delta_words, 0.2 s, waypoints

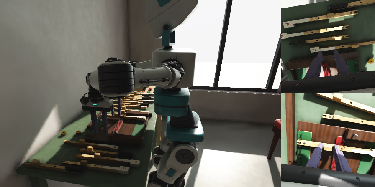R -165 464 901, 0 100 0, 98 0 -17, 36. L -197 423 632, 0 100 -1, -99 0 17, 36. Base. Camera 525, 0 34 94, 100 1 0

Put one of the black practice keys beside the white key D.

R right 3 up 10 away 12 tipaway 0 L right 3 away 17 B500500500
